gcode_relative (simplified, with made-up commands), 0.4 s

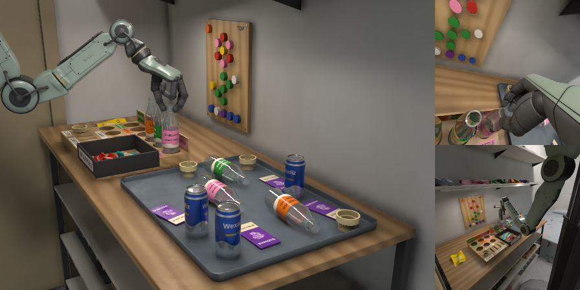R 439 -453 187, 3 -2 -100, 27 -96 3, 22, tips 18 36 149, 31 77 151, 8 77 150, -13 51 68. Base. Camera -825 -1163 523, 87 38 -31, 40 -92 0

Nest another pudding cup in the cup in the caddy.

G91 G1 X-0.3 Y0.8 Z6.5 A0.0 B0.0 C0.0 S41.9
M100 (thumb) 0.9 -8.3 -0.1
M100 (index) 0.0 7.2 -1.0
M100 (middle) 0.0 8.6 0.0
M100 (ring) 0.0 -2.5 9.7
